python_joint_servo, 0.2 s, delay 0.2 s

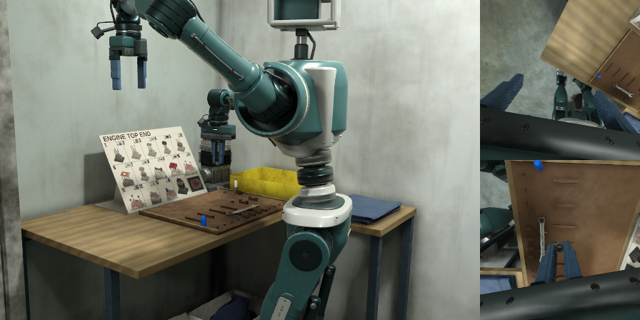R joints 75 53 -79 128 -98 95 -14, 348 -182 1021, 0 0 -100, 100 -4 0, 12. L joints 142 43 -118 94 126 -98 44, 430 231 1283, 0 0 -100, 0 -100 0, 110. Torso joints 480. Base. Camera -300 1401 1330, 33 -93 -18, -94 -34 2
right.servo_j([1.306, 0.926, -1.373, 2.240, -1.706, 1.652, -0.238])
right.gripper.move(0.012)
left.servo_j([2.472, 0.742, -2.063, 1.634, 2.207, -1.708, 0.773])
left.gripper.move(0.110)
torso.move(0.480)
base.move(0.000, 0.000, 0.000)

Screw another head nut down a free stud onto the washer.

right.servo_j([1.372, 1.167, -1.320, 2.111, -1.604, 1.670, -0.769])
right.gripper.move(0.000)
left.servo_j([2.470, 0.743, -2.064, 1.637, 2.205, -1.704, 0.774])
torso.move(0.482)
